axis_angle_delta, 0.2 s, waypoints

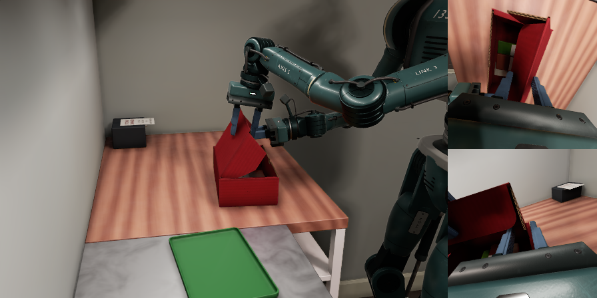R 549 -131 114, 99 -1 -13, -1 -100 -4, 32. L 559 -15 162, 18 0 -98, 98 6 18, 39. Base. Camera 655 1067 508, -4 -94 -34, -100 4 0

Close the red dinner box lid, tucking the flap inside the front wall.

right position: -1.8 -0.1 0.0; rotation: -0.45 0.02 0.89 1.1
left position: 0.0 0.1 -0.2; rotation: 0.08 0.98 0.17 0.4; gripper: 3.9
base: 0.0 0.0 0.0
